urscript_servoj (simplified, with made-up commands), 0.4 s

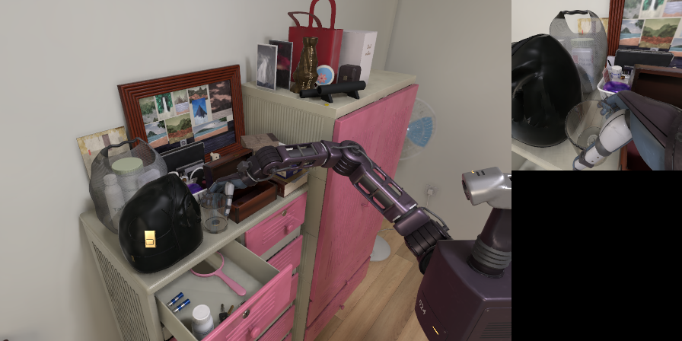R joints 133 44 -124 76 -87 53 -88, 650 -255 1171, 41 48 -78, 70 -71 -7, 81, tips 12 -8 104, 18 90 104, 4 83 105, -10 81 102, -23 80 89. Torso joints 612. Camera 561 464 1688, -3 -87 -49, -100 3 1
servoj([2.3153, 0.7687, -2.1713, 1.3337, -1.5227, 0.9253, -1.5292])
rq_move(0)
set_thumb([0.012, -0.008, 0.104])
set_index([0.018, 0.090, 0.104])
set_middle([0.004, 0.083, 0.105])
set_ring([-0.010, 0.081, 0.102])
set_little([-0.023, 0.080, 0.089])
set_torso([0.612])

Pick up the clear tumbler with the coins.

servoj([2.3210, 0.7622, -2.1647, 1.3227, -1.5122, 0.9383, -1.5383])
rq_move(69)
set_thumb([0.013, 0.030, 0.105])
set_index([0.017, 0.068, 0.108])
set_middle([0.004, 0.067, 0.104])
set_little([-0.023, 0.081, 0.089])
